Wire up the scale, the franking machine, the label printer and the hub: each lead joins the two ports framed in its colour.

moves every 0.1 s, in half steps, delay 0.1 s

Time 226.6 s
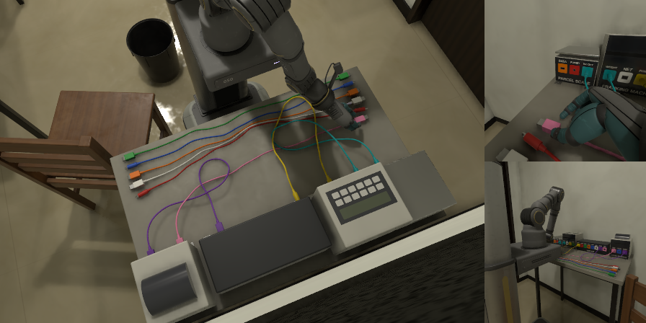C569 R568737366563574523533501406010t512523605i513556605m506537562e502631372

R502520500
hold
hold
hold
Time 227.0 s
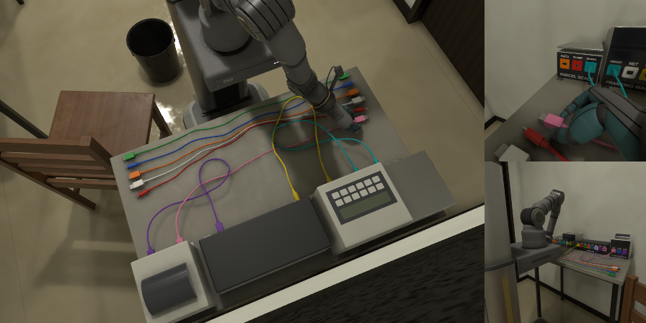C569 R569739366564574523533500406010t513523605i513556605m506537562e503633371

Rt499505500i500495500
hold
Rt499506500i500494500
Rt499502499i500497499
Rt500506498i501494498m500500499
Rt501510497i502490497m500500497
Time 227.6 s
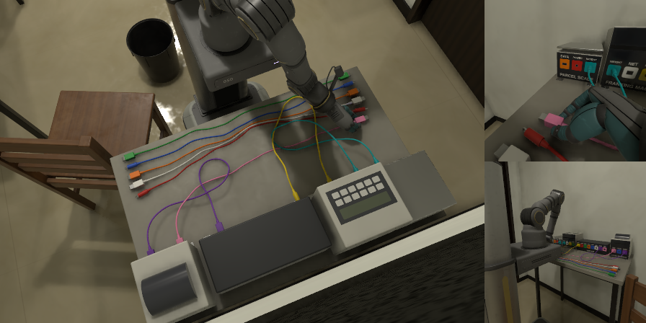C569 R569739366564574523533500406006t513526605i513552606m506537562e503633371

Rt501512496i502489496
Rt500512496m500500497
Rt500510497i501491497m500500497
Rt499506498i500494498
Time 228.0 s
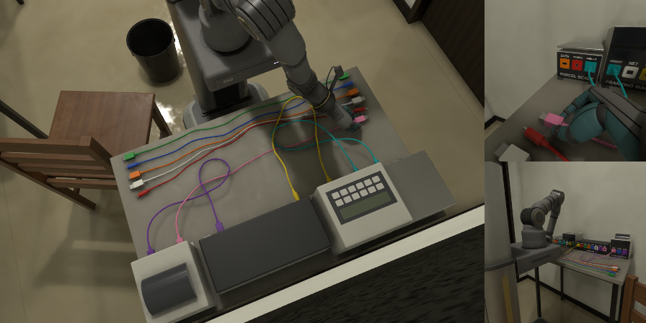C569 R569739366563574523533500406005t514527604i513552605m506537558e503633370

Rt499505499i500495499m500500497
Rt500507498i501494498
Rt500508498i501493498m500500498
Rt500509498i501491498m500500498
R496494497500502500500t500515495i502486495
R495484495500506500500t502522491i504479491
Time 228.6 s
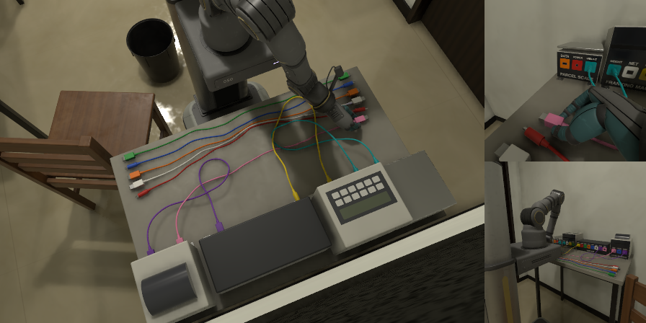C569 R569739366563574523533500406005t513527605i513551605m506537554e503633371

R491466491500512500500t502523491i504478490
R488446482500518500500t501515495i502486495m500501499
R480432471500528500500t501514495
R470424455500536500500
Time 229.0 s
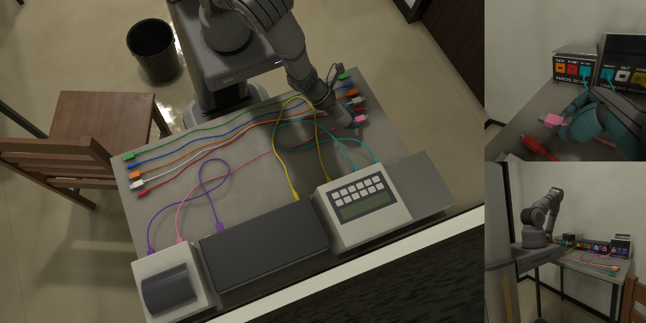C569 R567733364565574518526501403005t513527604i513551605m506538553e501625376

R456434441500542500500
R440452429500542500500
R425472420500542500500
R415488413500540500500
